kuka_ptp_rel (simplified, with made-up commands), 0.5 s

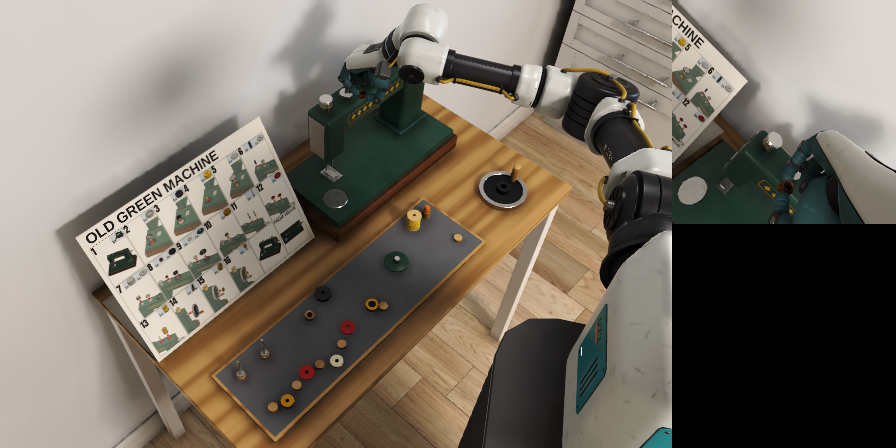R joints 5 70 89 57 -59 21, 455 -609 295, 1 0 -100, 95 -32 0, 4, tips 18 33 106, 19 59 108, 7 45 63, -10 42 56, -22 42 51. Torso joints 427. Base. Camera 261 391 1222, 15 -59 -80, -97 -24 0

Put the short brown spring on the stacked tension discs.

PTP_REL {A1 25.07, A2 -14.05, A3 -21.46, A4 -11.35, A5 -8.58, A6 -18.57}
GRIP(0.0)
